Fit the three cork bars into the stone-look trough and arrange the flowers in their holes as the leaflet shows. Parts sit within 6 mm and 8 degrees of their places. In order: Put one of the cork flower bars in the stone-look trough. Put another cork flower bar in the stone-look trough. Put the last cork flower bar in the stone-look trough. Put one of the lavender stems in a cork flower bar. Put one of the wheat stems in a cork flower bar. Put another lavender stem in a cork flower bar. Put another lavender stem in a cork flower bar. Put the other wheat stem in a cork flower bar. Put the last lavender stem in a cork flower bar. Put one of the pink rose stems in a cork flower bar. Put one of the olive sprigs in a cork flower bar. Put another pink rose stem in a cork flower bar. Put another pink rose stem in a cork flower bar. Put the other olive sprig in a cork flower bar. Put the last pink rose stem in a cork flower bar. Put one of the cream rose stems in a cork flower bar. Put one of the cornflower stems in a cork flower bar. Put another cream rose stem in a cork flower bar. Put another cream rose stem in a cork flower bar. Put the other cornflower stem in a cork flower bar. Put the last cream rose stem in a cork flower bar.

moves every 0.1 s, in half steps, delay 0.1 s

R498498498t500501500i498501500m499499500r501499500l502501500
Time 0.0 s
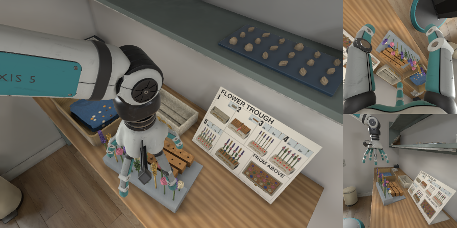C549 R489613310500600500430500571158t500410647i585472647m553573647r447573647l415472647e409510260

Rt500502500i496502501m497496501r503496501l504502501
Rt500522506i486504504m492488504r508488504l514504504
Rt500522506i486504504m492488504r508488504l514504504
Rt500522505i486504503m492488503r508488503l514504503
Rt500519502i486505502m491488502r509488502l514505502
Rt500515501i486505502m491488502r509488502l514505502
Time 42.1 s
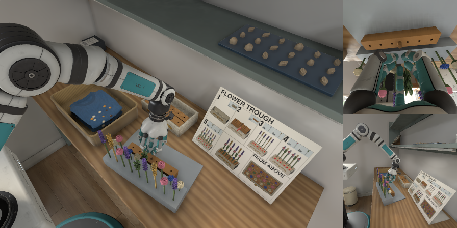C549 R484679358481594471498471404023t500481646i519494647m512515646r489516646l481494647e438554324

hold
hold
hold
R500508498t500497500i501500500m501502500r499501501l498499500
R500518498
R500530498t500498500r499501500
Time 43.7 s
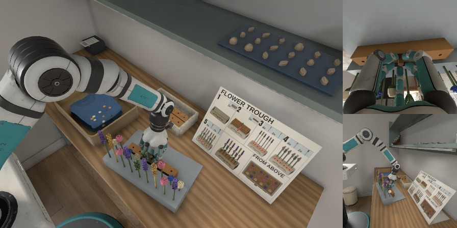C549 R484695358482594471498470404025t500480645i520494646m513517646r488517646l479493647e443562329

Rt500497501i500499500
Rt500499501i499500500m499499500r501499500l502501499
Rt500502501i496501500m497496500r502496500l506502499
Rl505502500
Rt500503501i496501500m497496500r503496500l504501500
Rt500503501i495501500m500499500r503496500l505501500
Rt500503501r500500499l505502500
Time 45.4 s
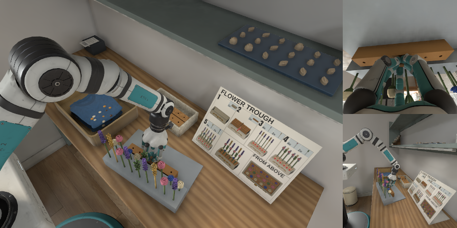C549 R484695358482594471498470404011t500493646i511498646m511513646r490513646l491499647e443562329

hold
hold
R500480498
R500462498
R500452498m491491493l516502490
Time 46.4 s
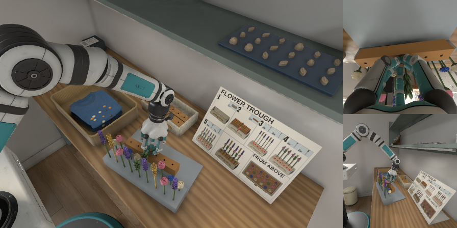C549 R485680359484595472500472404011t500493646i511498646m511513646r490513646l491499647e438555324

R515472522509472495500
R515476524509468495500
R513482524508466497500l522503486
R515486524508464497500
R515486524507464495500
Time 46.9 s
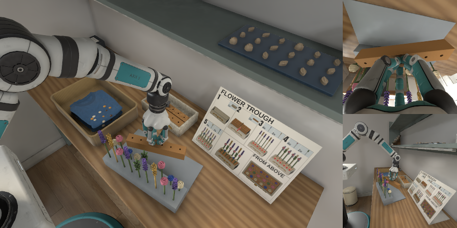C549 R489674366495597477530480407011t500493646i511498646m511513646r490513646l491499647e434551324

R513488524507464495500
R510490526505464497500
R512490526505466497500l522503485
R512492526505466497500
R512492526503464496500m487488490
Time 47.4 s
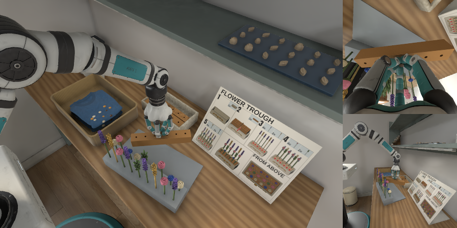C549 R493672374506598482559482421011t500493646i511498646m511513646r490513646l491499647e432551325

R512492526503464494500r510489492
R512492528503464494500
R512494528503464496500
R512494528501464496500
R512494528501464494500
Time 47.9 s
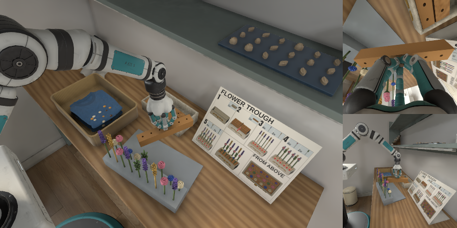C549 R497670383516598487582480446011t500493646i510498646m511513646r490513646l491499647e431552327

R512496530501466494500
R512496530501466494500l523503485
R512496532499464494500
R512496532499464494500
R512496532499464496500l523502485
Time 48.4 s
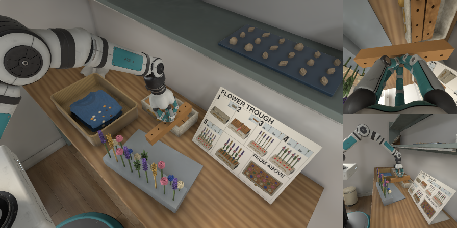C549 R501670393525597493594475477011t500493646i511498646m511513646r490513646l491499647e431554330

R512496532499464496500
R510498530499468494500
R506498517501480496500
hold
hold
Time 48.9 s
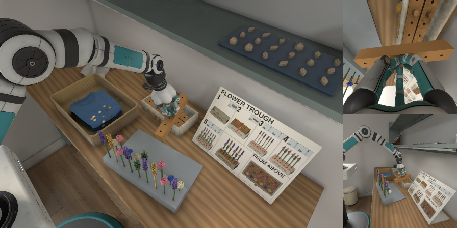C549 R503670399528596499596472500011t500493646i511498646m511513646r490513646l491499647e431556332

hold
R504498513498486498500r510490492
R510498528499470494500
R509498534499464494500
R509498536497464493500
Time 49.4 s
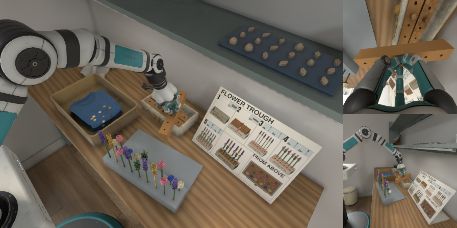C549 R505670405531595503593469517011t500493646i511498646m511513646r490513646l491499647e431557334

R509498536497464493500
R509500534497464493500
R509500534497464493500
R509500536497466493500m487489490l524502484
R507500535497466493500
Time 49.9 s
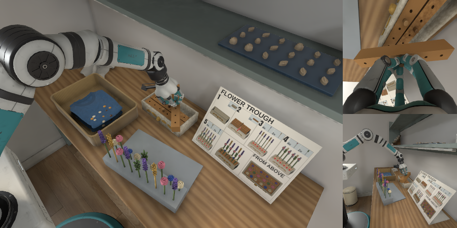C549 R508671416535593510580465549011t500493646i511498646m511513646r490513646l491499647e433562338

R507500535499464494500
R507502535499464496500i482503488
R505502535497464495500r510490493
R505502535497464495500
R503502535497464495500
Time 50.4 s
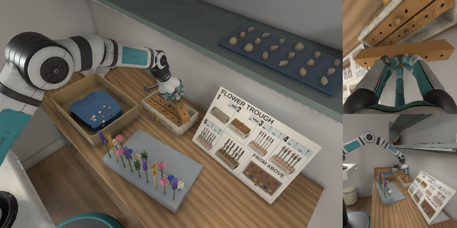C549 R509672427534592519557464574011t500493646i510498646m511513646r490513646l491499647e434568341

R503500533494466497500
R503500533494466499500
R500498530494464501500
R499494524492466503500
R497490518491472505500
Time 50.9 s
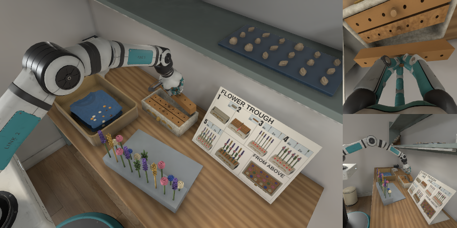C549 R510672436527593523531469590011t500493646i510498646m511513646r490513646l491499647e436574344

R497492510491480507500
R496500501495488505500
R498512498498494502500
R498520498m486489491
R498522498
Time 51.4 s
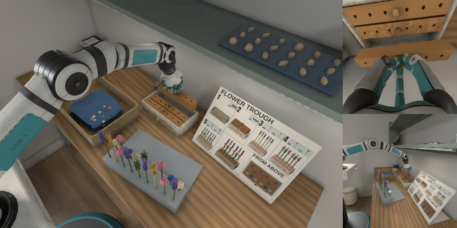C549 R509674438521596521519475595011t500493646i510498646m511513646r490513646l491499647e438580346

R500512498
R501502496
hold
Rl525502483
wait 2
R499498496500502502500
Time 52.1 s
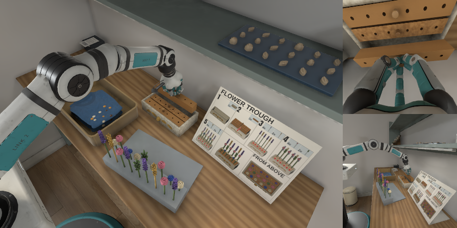C549 R509677438521596521520475595011t500493646i510498646m511513646r490513646l491499647e439582347

R499500494497502504500
R499500494495502503500
R499502494495504503500
R499502494497502504500
R499504494497502504500i482503489
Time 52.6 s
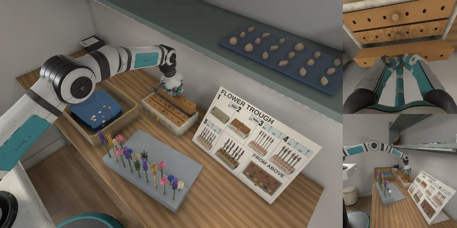C549 R509678437518597517523479595011t500493646i510498646m511513646r490513646l491499647e439584348

R501504496m486489490
R500506498
R499508496
R499508496
R501506496
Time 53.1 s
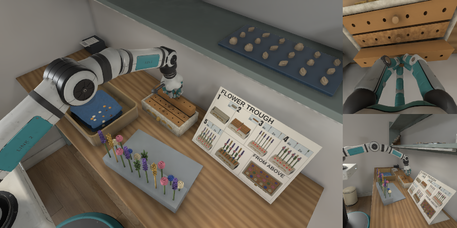C549 R509680437517597516524480595011t500493646i510498646m511513646r490513646l491499647e440587348

R500506498
R500508498
R500508498
R500508498
R500506498
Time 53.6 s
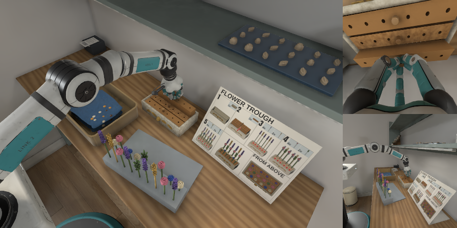C549 R509683437517597516524480595011t500493646i510498646m511513646r490513646l491499647e440589349

R500506498
R501508496
R501508496
R500508498
R500508498
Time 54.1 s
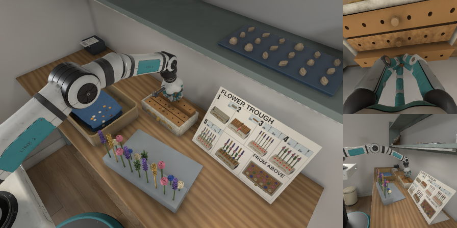C549 R509686437517597516524480595011t500493646i510497646m511513646r490513646l491499647e441591349

R498508498r510491493
R498506498
R499506496
R501508496
R501508496
